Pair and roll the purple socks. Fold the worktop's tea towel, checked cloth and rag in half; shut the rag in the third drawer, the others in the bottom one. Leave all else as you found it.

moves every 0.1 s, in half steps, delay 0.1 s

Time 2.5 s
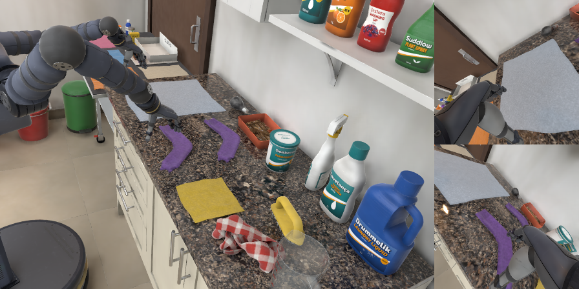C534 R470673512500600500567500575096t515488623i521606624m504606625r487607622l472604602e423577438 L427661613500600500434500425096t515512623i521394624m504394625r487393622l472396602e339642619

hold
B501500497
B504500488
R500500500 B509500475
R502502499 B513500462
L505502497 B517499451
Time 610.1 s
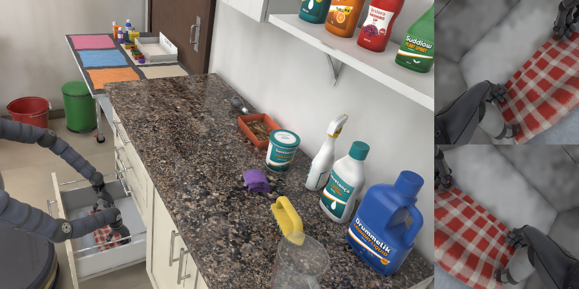C534 R414869548463590479574543552063t515508625i521586625m504585626r488586622l472588609e379778483 L384869598462590480416457467062t515491625i520414625m504415625r487414622l472412609e320763609

R509500506 L509500504i501500500
R511500507 L511500507
R511500505 L511500507
R509500504 L509500504
R505500503
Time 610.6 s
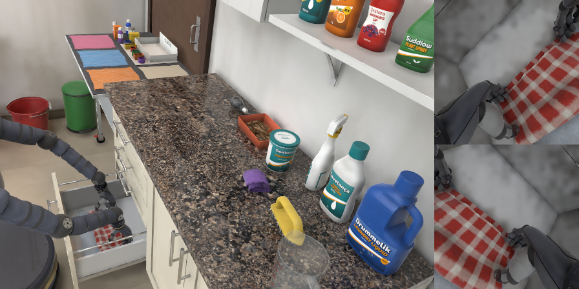C534 R416869549463590479574543552063t515508625i521586625m504585626r488586622l472588609e379776487 L386869599462590480416457467062t515491625i521415625m504415625r487414622l472412609e322764608

L501500502
hold
L500500500
hold
hold
R500492500 L500492500
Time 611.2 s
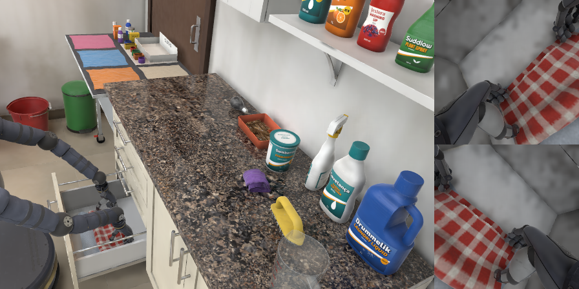C534 R417869550463590479574543552063t515508625i521586625m504585626r488586622l472588609e379776488 L387869599462590480416457467062t515491625i521415625m504415625r487414622l472412609e322764607

R500484500502500499500 L500482500e500482516
R500478498 L500476500500500498500
R499474498 L500472500
R497470497500500498500 L496468499500500498500
R493466496503500497500 L497462497503500497500
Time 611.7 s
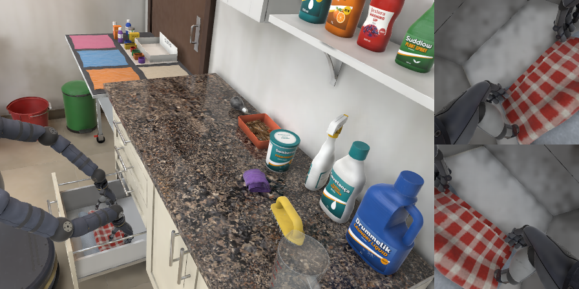C534 R417863549464591480574541553063t515508625i521586625m504585626r488586622l472588609e381777481 L387863599463591481415459467062t515491625i521414625m504415625r487414622l472412609e321759613

R488460491503500497500 L492458492503500495500
R483452486503500495500e514502442 L489452487501500494500
R478446480506500493500e512500431 L485446484502500492500
R473442477506500491500 L481442483504500491500
R470438479508500492500 L479440483505500489500
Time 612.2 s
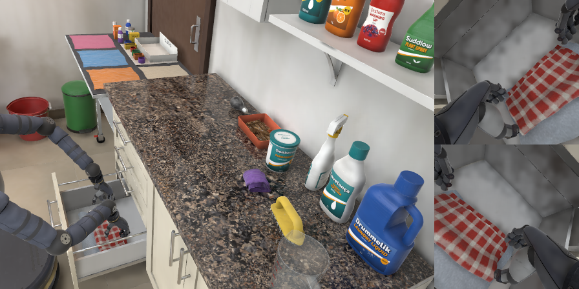C534 R412850545470594484577534554063t515508625i521586625m504585626r488586622l472588609e383778464 L383850596470594484412466466062t515491625i521414625m504415625r487414622l472412609e315751623

R472436481509500490500 L479438485505500487500e467466535
R473434483509500490500 L478434487505500487500
R473432485509500488500 L477432486505500487500
R474430488510500486500 L475430486506500485500
R476428488510500486500 L475428486506500483500
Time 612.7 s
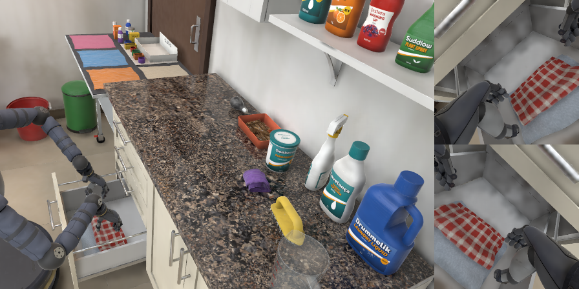C534 R405832541482598492580520556063t515508625i521586625m504585626r488586622l472588609e383778450 L378832593483598489409480464062t515491625i521414625m504415625r487414622l472412609e304743631

R477424486512500484500e505488462 L475424486507500481500
R477426486512500484500 L475428486507500481500
R485454492 L483454492
hold
R500500500500498500500 L500500500500502500500
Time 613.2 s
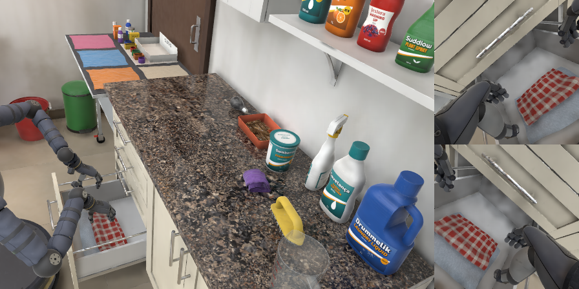C534 R401818539492600500582507557063t515508625i521586625m504585626r488586622l472588609e384776444 L373818590495600493407493463062t515491625i521414625m504415625r487414622l472412609e296740635

R500500500
hold
hold
hold
L500502498
hold
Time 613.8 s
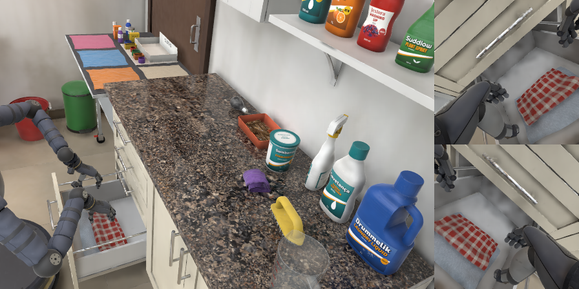C534 R401818539492600500581507558063t515508625i521586625m504585626r488586622l472588609e384776444 L373818590495600493407493464062t515491625i521414625m504415625r487414622l472412609e296740635

hold
hold
R500496500 L500496500e504490501
R500484500e500484500 L500484500e506478501
R500468500e500468500 L500468500e504466501
R500456500e502458500 L500456500e500458500
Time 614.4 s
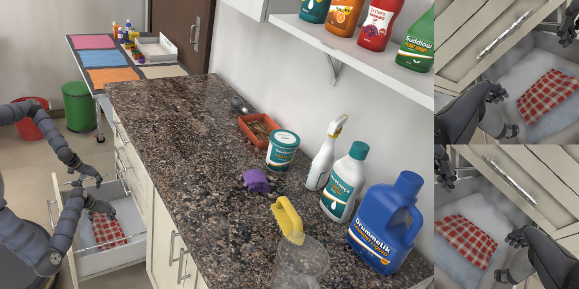C534 R401816539492600500581507558063t515508625i521586625m504585626r488586622l472588609e384772444 L373816590495600493407493464062t515491625i521414625m504415625r487414622l472412609e296735635

R500446500e504454501 L500446500e500454502
R500450500e502456500 L500450500e500456500
R500456500e500458500 L500456500e500458500
R498460500e500460500 L500460500e500458500
R500462500e500460500 L500462500e502460500
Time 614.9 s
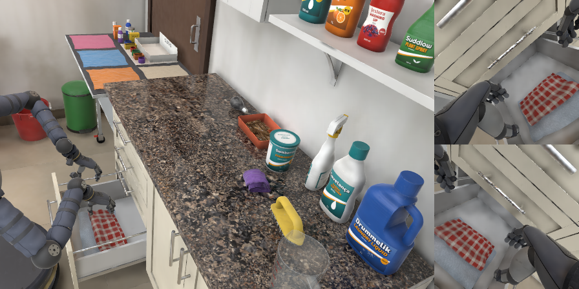C534 R401803539492600500581507558063t515508625i521586625m504585626r488586622l472588609e384761444 L373803590495600493407493464062t515491625i521414625m504415625r487414622l472412609e296724636

R500462500e498460500 L500462500e500462500
R500462498e498458500 L500460500e500460498
R500466500e496460499 L500466500e502462499
R500482500e498472500 L500482500e502476499
hold
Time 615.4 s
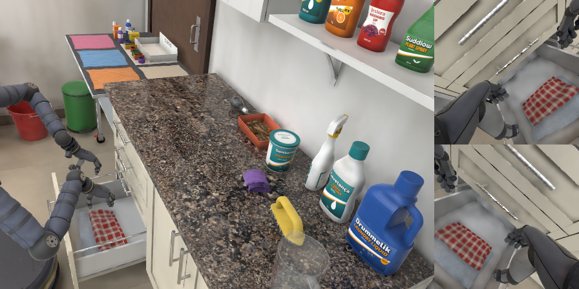C534 R401793539492600500581507558063t515508625i521586625m504585626r488586622l472588609e384750444 L374793590495600493407493464062t515491625i521414625m504415625r487414622l472412609e296714635

R500500500
hold
hold
R500496498 L494498499
R502490484501500494500 L466496494507496489500
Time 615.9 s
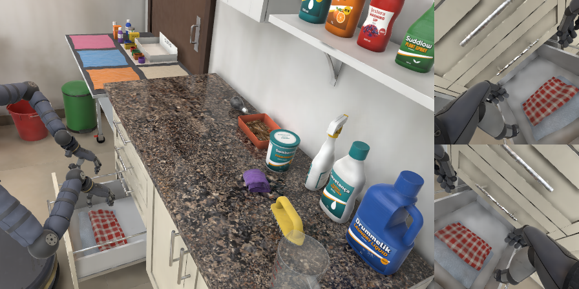C534 R401793539492600500581507558063t515508625i521586625m504585626r488586622l472588609e384750444 L373793590495600493407493464062t515491625i521414625m504415625r487414622l472412609e296714635

R503482470502500490500 L437492489515494479500
R502478464503500488500 L421490486516494475500
R502480464503500488500 L420492483516494475500e440524500
R502482464503500488500 L422498482514494477500e447524498
R503482462504500491500 L421500477511496478500e448526494
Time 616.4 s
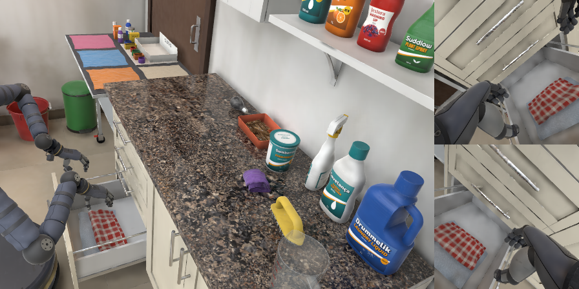C534 R402789531501600502581498558063t515508625i521586625m504585626r488586622l472588609e383748434 L357792587514599506410515460062t515491625i521414625m504415625r487414622l472412609e281720636

R504482458504500491500 L418504474511496478500e449530490
R504482456504500491500 L414506472511496480500e452532487
R502484457506500491500 L414510472508498481500e454532485
R502484457506500493500 L417512470508498483500e461532483
R501484459506500493500 L424514472508498483500e468534480
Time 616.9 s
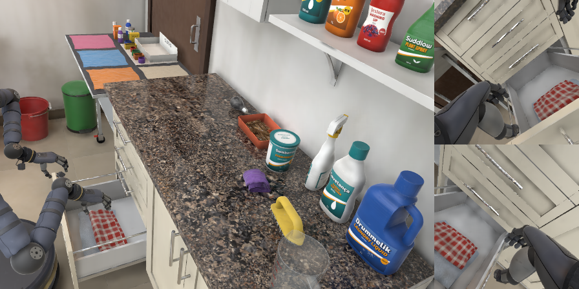C534 R403785521509599506581489558063t515508625i521586625m504585626r488586622l472588609e381743423 L338792581531594515415534460062t515491625i521414625m504415625r487414622l472412609e271727633

R503486462506500493500 L436516475508498483500
R502490464506500493500 L451520480508498483500
R504490466503502495500 L465524484508498483500e475536474
R503492470503500495500 L473536485508498485500e478540470
R503494472503500495500 L477548486508498485500e481542467
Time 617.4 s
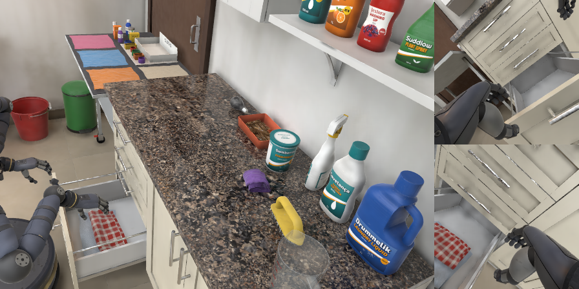C534 R404781510515598511580481556063t515508625i521586625m504585626r488586622l472588609e377734409 L322798575546586523423551461062t515491625i521414625m504415625r487414622l472412609e262738626

R502494474503500495500 L480556489508498485500e482544463
R502494476503500495500 L482560490508500485500e490544463
R504496476503500497500 L483562492508500485500e502542464
R505496479503500497500 L489558495507500487500e497538462
R505496481503500495500 L495552497507498489500e488532462
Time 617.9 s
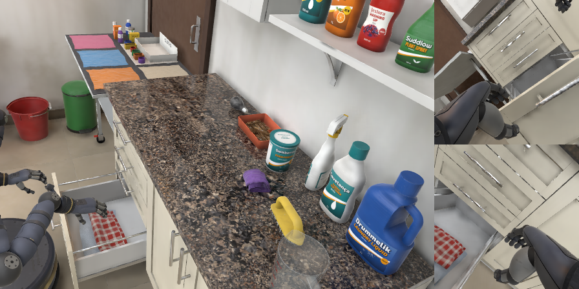C534 R405779504520597514579476556063t515508625i521586625m504585626r488586622l472588609e375727402 L317813573557577529432564465062t515491625i521414625m504415625r487414622l472412609e260750616

R503500480503500495500 L498546500507498489500
R503500480503500497500 L505540503504500491500
R503502480503500497500 L511538507504500491500
R504500482503500497500 L515536508504500491500
R504500484503500497500 L517532508504500493500
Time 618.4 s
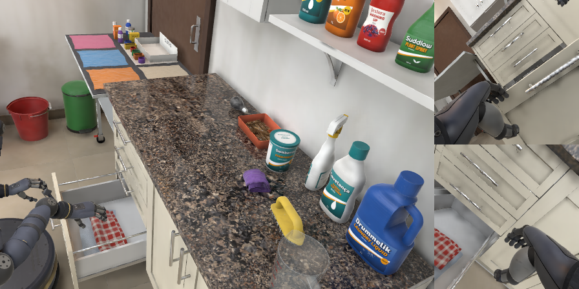C534 R406779499523596517578471555063t515508625i521586625m504585626r488586622l472588609e373723398 L318823573564570533438571467062t515491625i521414625m504415625r487414622l472412609e260756609

L513518507
hold
hold
hold
hold
L503502503
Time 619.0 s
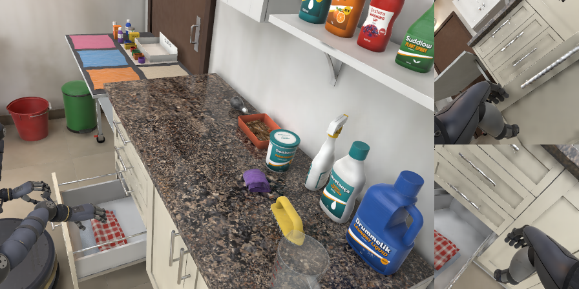C534 R406779497525595518578469555063t515508625i521586625m504585626r488586622l472588609e372721396 L321827575566567534440574469062t515491625i521414625m504415625r487414622l472412609e262758606

L509502506
L513500507502500499500
L515500508
L515500508
L517500508
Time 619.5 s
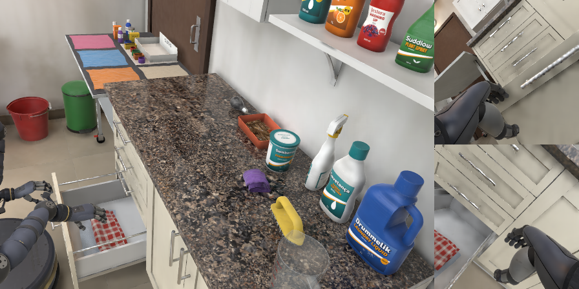C534 R406779497525595518578469555063t515508625i521586625m504585626r488586622l472588609e372721396 L323828576566567535441575470062t515491625i521414625m504415625r487414622l472412609e263758606

L518500510
L520500511500500498500
L523500514m500499500
L525500514500500498500i499498500
L529500517i499497500m500498500
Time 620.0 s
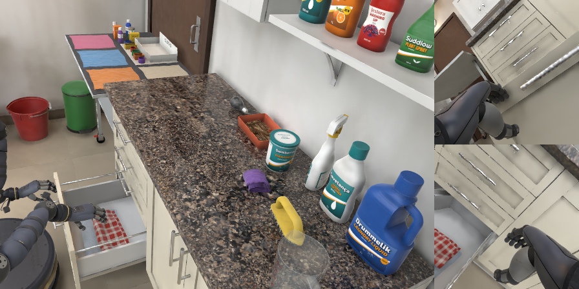C534 R406779497525595518578469555063t515508625i521586625m504585626r488586622l472588609e372721396 L328828578567566535442575470060t515491625i521417625m504416625r487414622l472412609e264758607

L533500518e521498507
L536500521500500498500i499496500
L538500521m500497501
L542500524500498498500i500495500
L544500525502498499500
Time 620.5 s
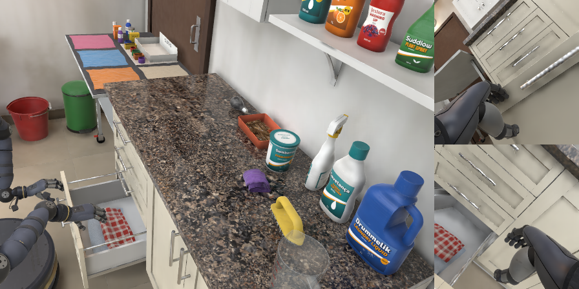C534 R406779497525595518578469555063t515508625i521586625m504585626r488586622l472588609e372721396 L335828582568565534442576470060t515491625i521417625m504416625r487414622l472412609e268757609

L547500526502500499500i500495500
L549500526500500498500i500495500m500497500
L551500528501500496500
L551500528i500495500e530498503
L553500529500498498500e532498503
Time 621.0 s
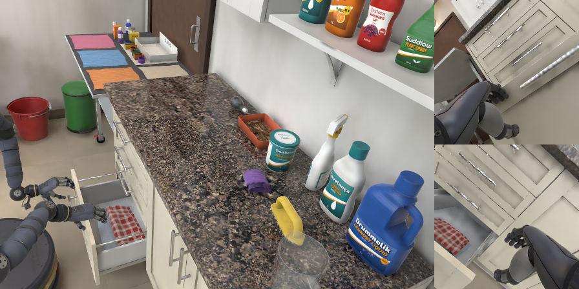C534 R406779497525595518578469555063t515508625i521586625m504585626r488586622l472588609e372721396 L348828589569563535444578471061t515491625i521416625m504415625r487414622l472412609e275757610

L555498529500498498500i500495500
L555498529503500497500i500494500
L555498529
L555500529500500498500m499499500
L555498529500498498500
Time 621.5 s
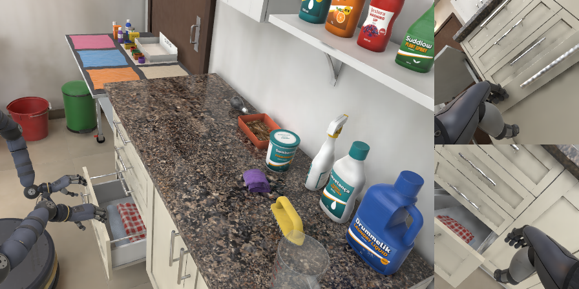C534 R406779497525595518578469555063t515508625i521586625m504585626r488586622l472588609e372721396 L362828596571561536446579472062t515491625i521415626m504413625r487414622l472412609e282757609

L555498529500498498500
L553500529500500498500m500501500
L551500528501500496500e536498494
L549498526i500495499
L547498526
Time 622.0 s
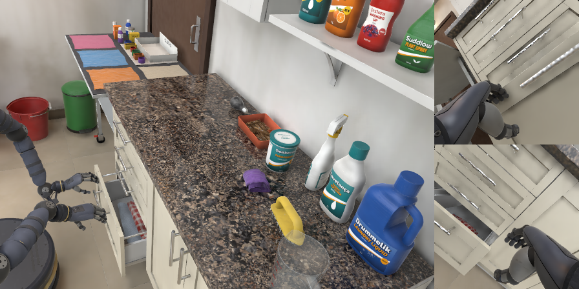C534 R406779497525595518578469555063t515508625i521586625m504585626r488586622l472588609e372721396 L374829603572559536447581473062t515491625i521415626m504414625r487414622l472412609e288757608

L546498523
L542500522502500499500
L540500522i500494500
L537498519
L533498518
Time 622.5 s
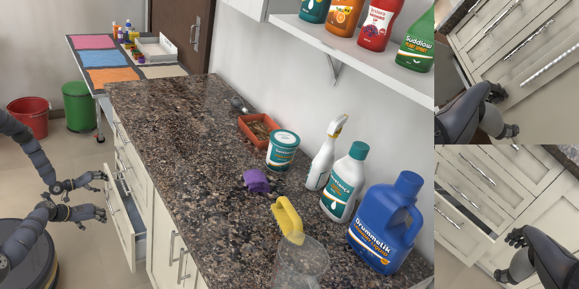C534 R406779497525595518578469555063t515508625i521586625m504585626r488586622l472588609e372721396 L386829609573558537448582474062t515491625i521415625m504414625r487414622l472412609e296757605

L529498515
L525498514
L522498511
L520498511
L519498508
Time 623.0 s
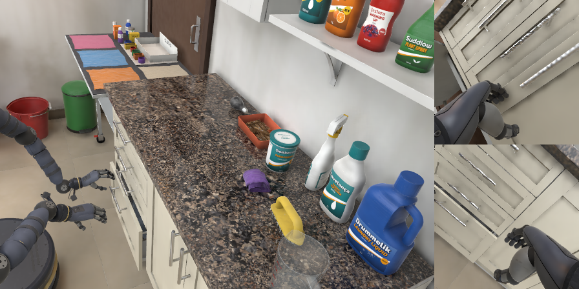C534 R406779497525595518578469555063t515508625i521586625m504585626r488586622l472588609e372721396 L392828612573558537448581474062t515491625i521414625m504414625r487414622l472412609e300757602

L519498508
L515500508i500496500
L513500507
hold
hold
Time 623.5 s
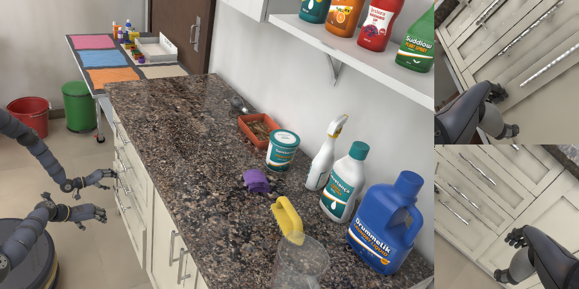C534 R406779497525595518578469555063t515508625i521586625m504585626r488586622l472588609e372721396 L395829614573558537448582474062t515491625i521414625m504414625r487414622l472412609e302757601

hold
L500500498i500503500
Li500504500
L500500500
hold
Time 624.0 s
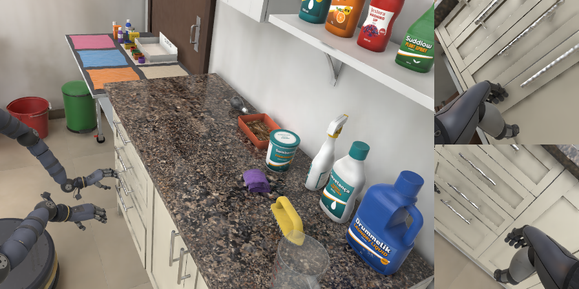C534 R406779497525595518578469555063t515508625i521586625m504585626r488586622l472588609e372721396 L396828614572558537448581474063t515492625i521414625m504414625r487414622l472412609e303757601

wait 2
L502500500
L505500503
L507500504
L505500503
L505498503
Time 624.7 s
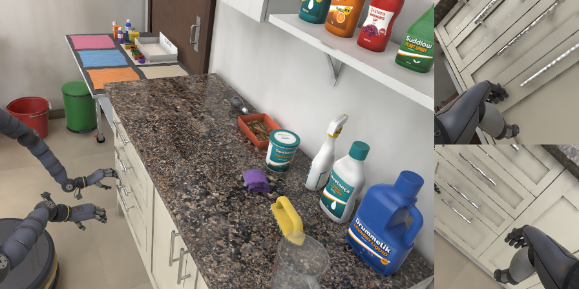C534 R406779497525595518578469555063t515508625i521586625m504585626r488586622l472588609e372721396 L397829615572558537448581474062t515492625i521414625m504414625r487414622l472412609e303757600

L505498503
hold
hold
hold
hold
Rt500496500i500504501m500505500r500505500l500504499 L478498491t500505499i500495500m500495500r500495500l500495499
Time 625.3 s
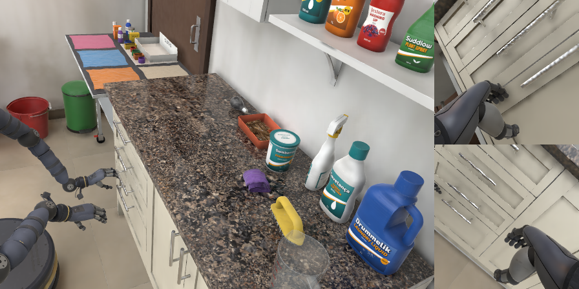C534 R406779497525595518578469555063t515508625i521586625m504585626r488586622l472588609e372721396 L398828615572558537448581474062t515492625i521414625m504414625r487414622l472412609e304757600

Rt500488500i500512501m500513500r500513500l500511496 L456494479500500502500t500514499i500487500m500487500r500487500l500489496
Rt500481499i500516500m500520500r500517500l500514494 L444490475497500503500t500520498i500481499m500480500r500480500l500486494e458490539
Rt500484498i500513499l500511495 L448488476497500503500e463486536
Ri500509498r500508499l500507496 L450486476497500503500l500493496
Rr500505500 L452486478497500505500l500497498
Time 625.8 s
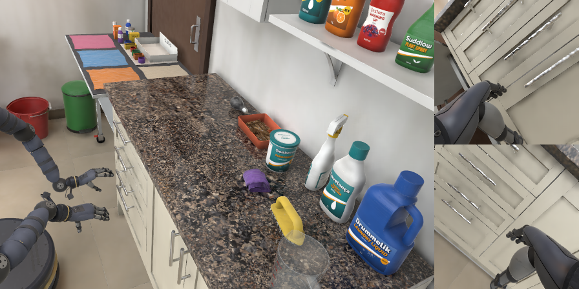C534 R406779497525595518578469555096t515489623i521604625m504605626r488603622l472602603e372721396 L385826609571561536446579472096t515512623i521395624m504394625r487394622l472397603e294755609

L455482481497500505500
Rr500502500 L457480482496500507500
L457476482496500507500
L457472484496502509500
L458468486496502509500e469468536
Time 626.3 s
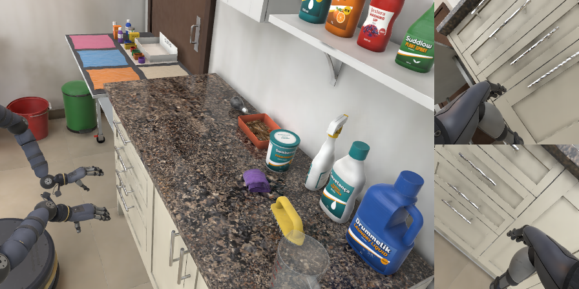C534 R406779497525595518578469555096t515488623i521606624m504606626r487607622l473601604e372721396 L373820604566567534441574469096t515512623i521394624m504394625r487393622l473399604e283750617

L460464486495502511500
L462460489493502513500
L462458489493502513500
L463454489493502513500
L465452490492502515500
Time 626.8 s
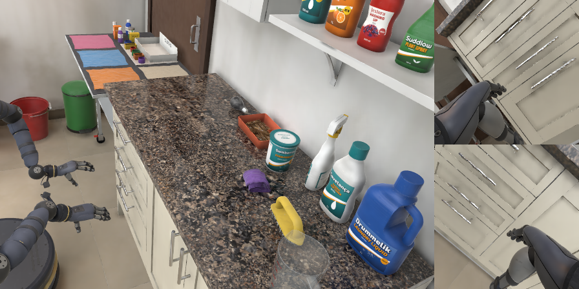C534 R406779497525595518578469555096t515488623i521606624m504606626r487607622l473601604e372721396 L363811601559575530433566467096t515512623i521394624m504394625r487393622l473398604e276742624

L465450492492502515500
L466446494492502517500e471450528
L468444495492502517500e471446528
L472446496492502517500e472450522
L482466498
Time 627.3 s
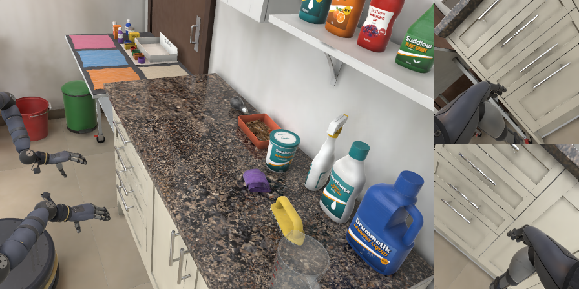C534 R406779497525595518578469555096t515488623i521606624m504606626r487607622l473602604e372721396 L353797599548585523423553464096t515512623i521395624m504394625r487393622l473398604e267730632

L494486499497500503500
hold
hold
hold
hold
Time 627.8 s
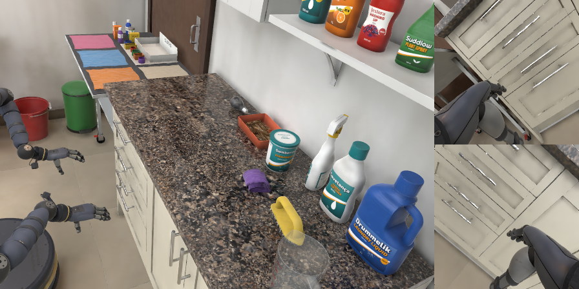C534 R406779497525595518578469555096t515488623i521606624m504606626r487607622l472602604e372721396 L352794598545587521422550463096t515512623i521395624m504394625r487393622l473398603e265726633

hold
hold
hold
hold
hold
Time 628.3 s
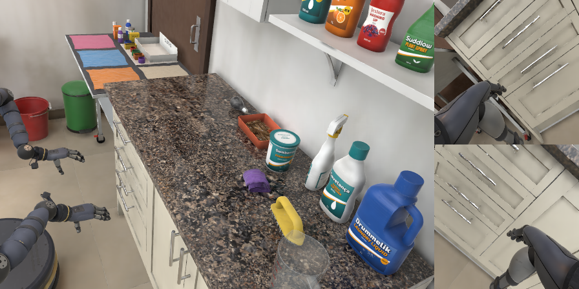C534 R406779497525595518578469555096t515488623i521606624m504606626r487607622l472602603e372721396 L352794598545587521422550463096t515512623i521395624m504394625r487393622l473398603e265726633

hold
hold
hold
hold
hold
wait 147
done
